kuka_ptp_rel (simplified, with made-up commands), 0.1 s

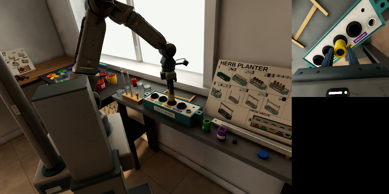R joints 48 26 -30 116 19 42 8, 192 -424 150, 0 -1 -100, -99 14 0, 35. Torso joints 569. Base. Camera -617 -125 624, 85 -17 -50, -27 -95 -14

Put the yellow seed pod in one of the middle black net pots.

PTP_REL {A1 0.22, A2 0.33, A3 0.24, A4 0.19, A5 0.30, A6 -0.51, A7 -0.28}
GRIP(25.4)
